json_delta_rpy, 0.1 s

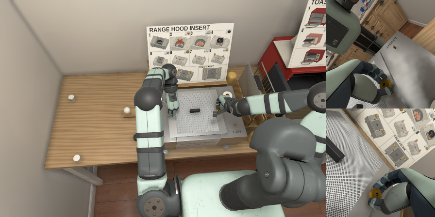R 464 -123 144, 0 0 -100, 100 -3 0, 18, tips 12 23 104, 20 52 105, 5 53 105, -8 36 47. L 464 120 147, -1 -1 -100, 99 17 -1, 18, tips 14 -26 104, 20 -56 105, 4 -57 104, -9 -36 47. Base. Camera 23 198 975, 48 -5 -87, -8 -100 1

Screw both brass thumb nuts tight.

{"right": {"position": {"x": -0.7, "y": 0.1, "z": 0.9}, "rotation": {"roll": -0.1, "pitch": -0.1, "yaw": -11.0}, "grip": 0.03}, "left": {"rotation": {"roll": 0.4, "pitch": -0.2, "yaw": -5.1}, "grip": 0.03, "thumb": {"thumb_x": -1.3, "thumb_y": 0.3, "thumb_z": -0.2}}}
